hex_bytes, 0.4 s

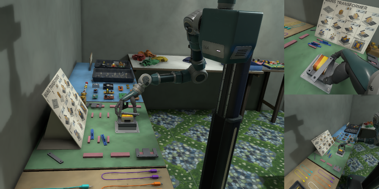R -43 584 1218, 6 89 -44, -98 -5 -22, 76, tips 15 3 126, 23 94 128, 6 94 125, -10 42 59, -21 41 53. Base. Camera 644, 2 35 93, 100 -7 0

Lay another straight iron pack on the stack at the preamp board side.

83684D7478008008000007FF74D7D780D8697DB80188C7F28037F08487F67EE831800800800
